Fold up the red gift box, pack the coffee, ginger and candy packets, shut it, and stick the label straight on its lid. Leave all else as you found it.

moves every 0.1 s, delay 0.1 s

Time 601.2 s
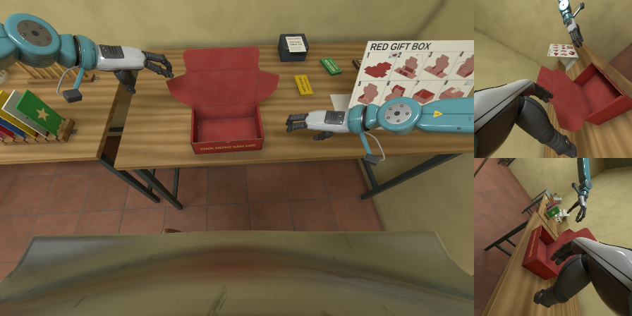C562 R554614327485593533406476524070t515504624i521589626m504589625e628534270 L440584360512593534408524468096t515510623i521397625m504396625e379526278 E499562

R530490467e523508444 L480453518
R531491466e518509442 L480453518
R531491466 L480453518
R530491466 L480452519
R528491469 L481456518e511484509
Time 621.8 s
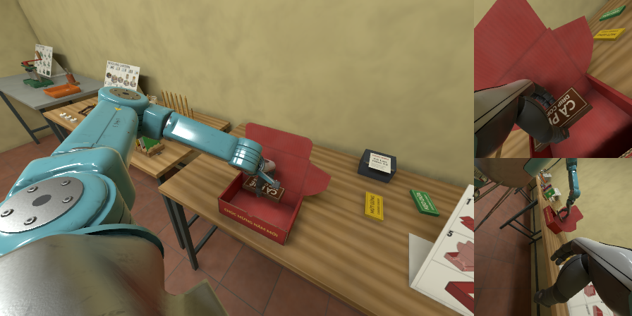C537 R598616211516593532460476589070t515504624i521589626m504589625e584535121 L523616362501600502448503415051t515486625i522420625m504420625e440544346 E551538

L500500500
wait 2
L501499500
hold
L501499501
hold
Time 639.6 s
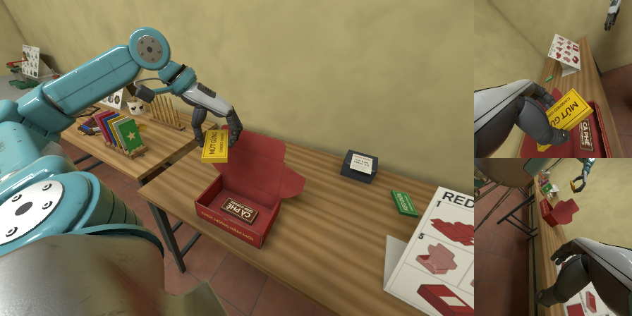C537 R598616211516593532460476589070t515504624i521589626m504589625e584535121 L489562347503600500400503497050t515490624i521426625m505425625e404543322 E551538

L506520505500489500500
L511540510500479500500
L513550512500473500500
L513551512500472500500
L513551512500472500500e506500508
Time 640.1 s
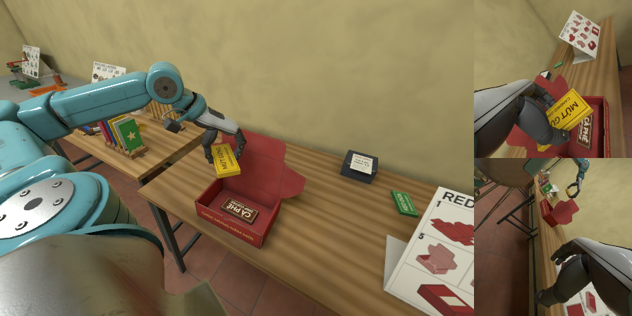C537 R598616211516593532460476589070t515504624i521589626m504589625e584535121 L495584352502600501409502458050t515490624i521426625m505425625e403541321 E551538

L514551511500473500500
L514551511501473499500
L514552512501472499500
L514551512501472500500
L513548511501474500500
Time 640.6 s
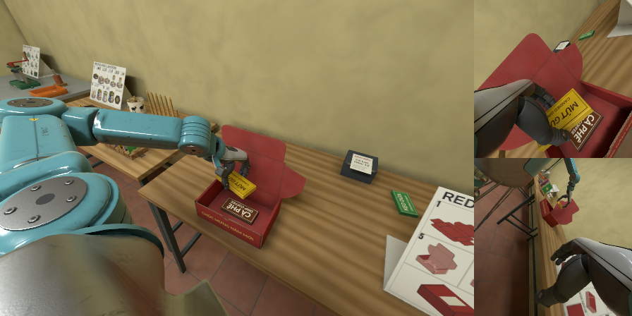C537 R598616211516593532460477589070t515504624i521589626m504589625e584535121 L501608358501600501436502423050t515490624i521426625m505425625e414543332 E551538

L509531507501483500500
hold
hold
hold
hold
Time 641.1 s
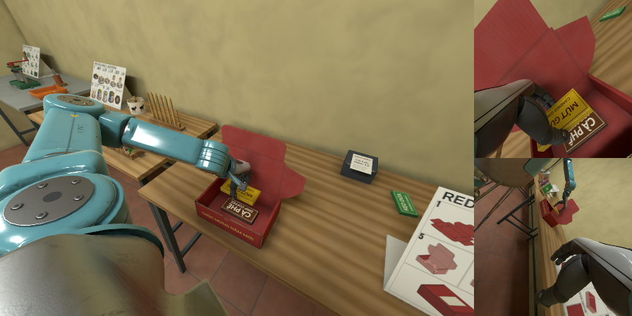C537 R598616211516593532460476589070t515504624i521589626m504589625e584535121 L504616360501600502448503414050t515490624i521426625m505425625e421544337 E551538

hold
hold
L501500501
hold
hold
hold
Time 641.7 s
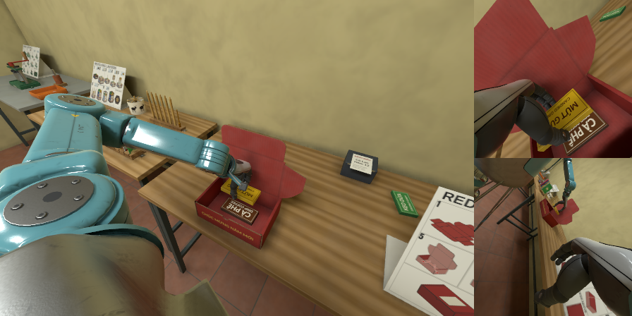C537 R598616211516593532460476589070t515504624i521589626m504589625e584535121 L504616360501600502448503414050t515490624i521426625m505425625e421544337 E551538

L497517496500499500500
L495535492
L496545494500499500500
L498545498
L499537499
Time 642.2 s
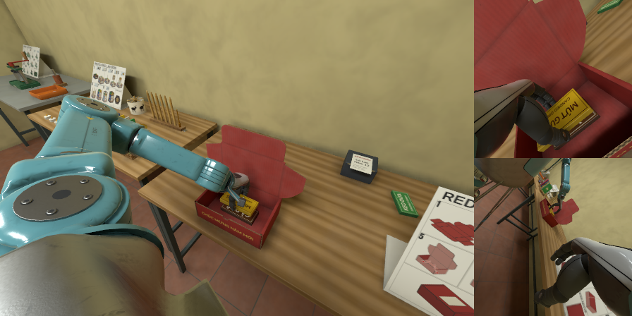C537 R598616211516593532460476589070t515504624i521589626m504589625e584535121 L502632358501600502450503414050t515490624i521426625m505425625e426548340 E551538

L500525499
L500512500
Lt504468494
hold
hold
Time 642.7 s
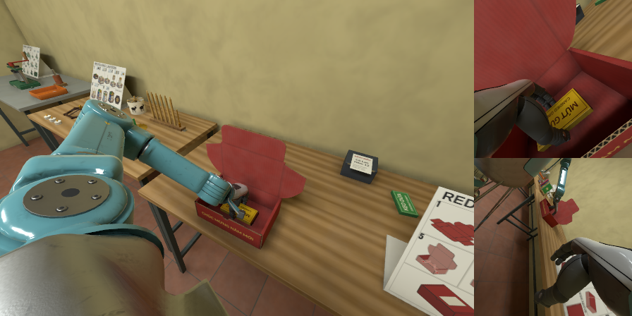C537 R598616211516593532460476589070t515504624i521589626m504589625e584535121 L502639358501600502450503414050t516490624i521425626m505425625e429550341 E551538

Lt501483499i500510499m500505499
Lt499500500i500501500m500500501
Lt499501500i500499500m500499500
Lt499501500i500499500m500498500
Lt500501500i500498500
Lt500502500i500497500m500497500
Lt500504500i500490500m500492500
Lt500502500i500492500
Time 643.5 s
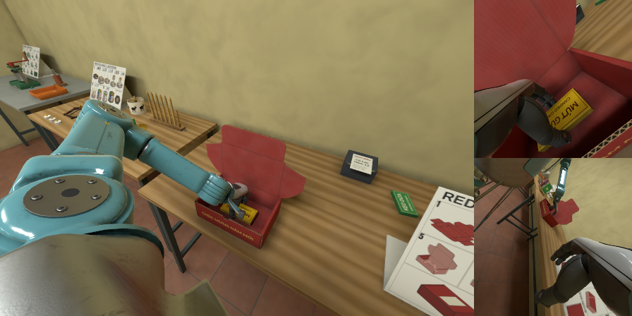C537 R598616211516593532460476589070t515504624i521589626m504589625e584535121 L502639358501600502450503414057t515494624i521422626m505422626e429550341 E551538

Lt500499500
Lt500496500
hold
hold
L500496500
L500489500
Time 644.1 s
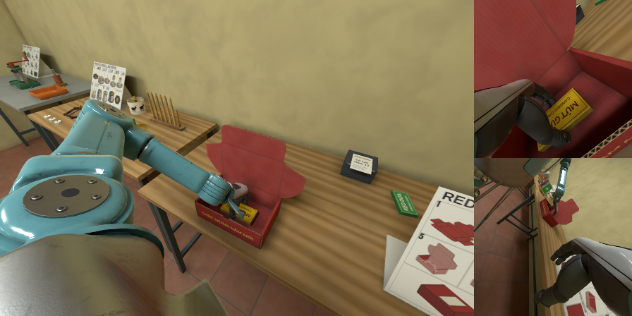C537 R598616211516593532460476589070t515504624i521589626m504589625e584535121 L502638358501600502450503414063t516493624i521415626m504415626e429550341 E551538

L500479500
L500468500
L500460500
L500455500
L500464499
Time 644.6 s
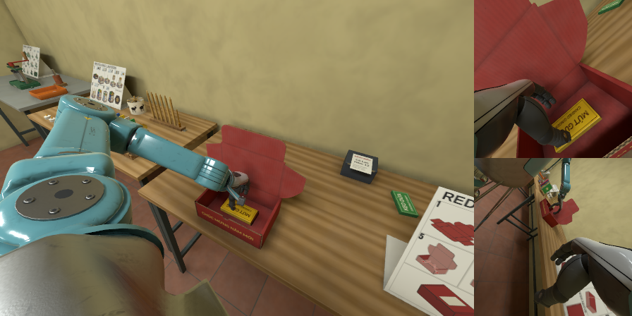C537 R598616211516593532460476589070t515504624i521589626m504589625e584535121 L502621358501600503450503414062t516492624i521415626m504415626e422545338 E551538

L500482499
L500496500
L500500501
hold
L502498499500502500500t500503500i500497499m500497499
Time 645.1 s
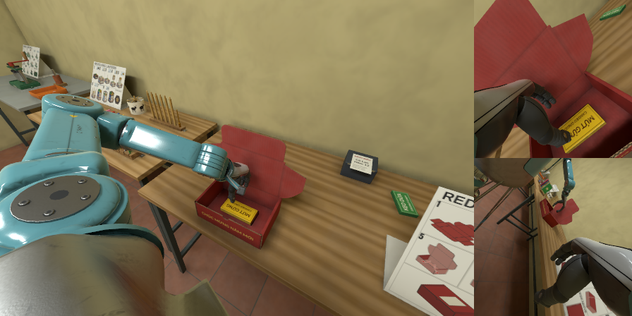C537 R598616211516593532460476589070t515504624i521589626m504589625e584535121 L502617358501600502450503414062t516492624i521415626m504415626e420544337 E551538

L511489491503515501500t500508500i500491499m500491499
L521480482507528503500t500514500i500486500m500486500
L526475477508535504500t500514500m500485500
L527474477508537504500t500510499
L527473477508537504500i500496500
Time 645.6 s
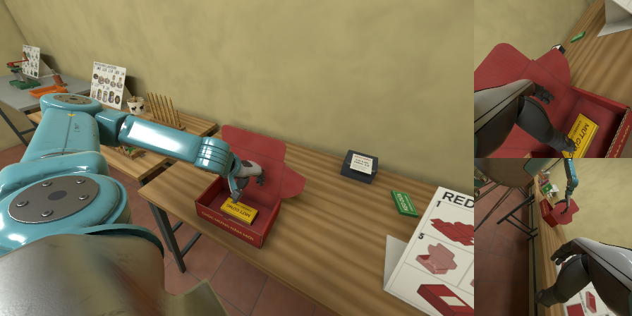C537 R598616211516593532460476589070t515504624i521589626m504589625e584535121 L514606349500599514413507452094t515508624i521400626m504398625e421543337 E551538

L527474477509537504500
L527474477509537504500
L524476479508535504500
L515484487505522502500e511495507
L506494495501509501500
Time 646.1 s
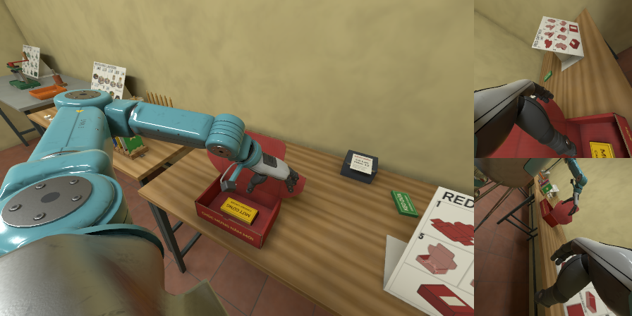C537 R598616211516593532460476589070t515504624i521589626m504589625e584535121 L524595340505596526400504503096t515509624i521397625m504397625e427542341 E551538

hold
L500501500500500500500
hold
hold
hold
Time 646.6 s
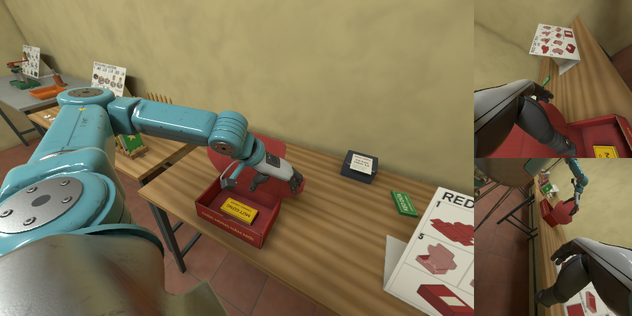C537 R598617211516593532460476589070t515504624i521589626m504589625e584535121 L525595340505596526400504504096t515509624i521397625m504397625e428542341 E551538

B504500497
B514498489
L501501501 B528496478
B541494468
B551492460
B557491455
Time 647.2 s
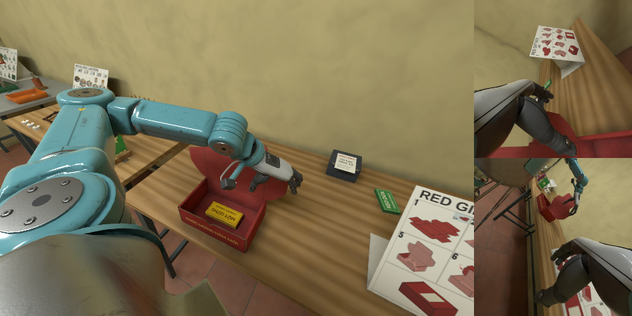C537 R598616211517593532460476589070t515504624i521589626m504589625e586535121 L525595340505596526400504504096t515509624i521397625m504397625e433542344 E551538

B558491454
B556492456
B549493461
B539494469
B526496479
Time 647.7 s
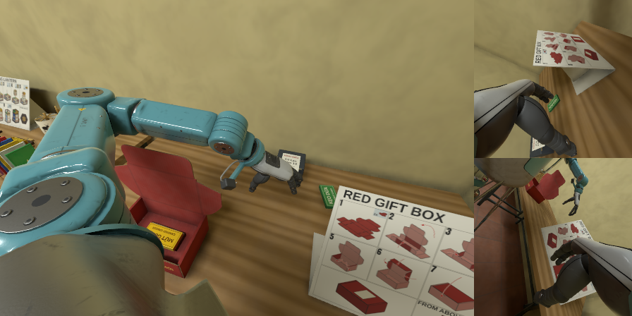C537 R597617211516593532460476589070t515504624i521589626m504589625e584535120 L525595340504597526400504504096t515509624i521397625m504397625e430542342 E551538

B512498490
hold
hold
hold
hold
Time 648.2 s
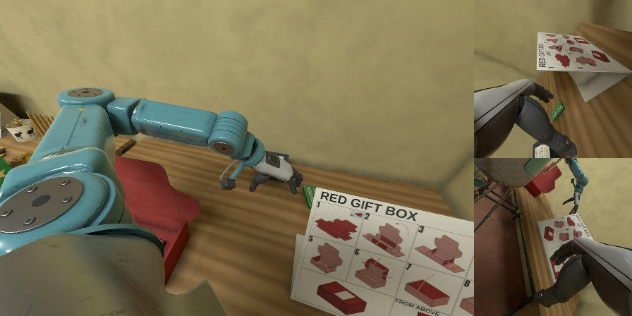C537 R598616212516593532460476589070t515504624i521589626m504589625e585535121 L525595340505596526400504504096t515509624i521397625m504397625e428542341 E551538

hold
hold
L516510512
L533521524
L541527529
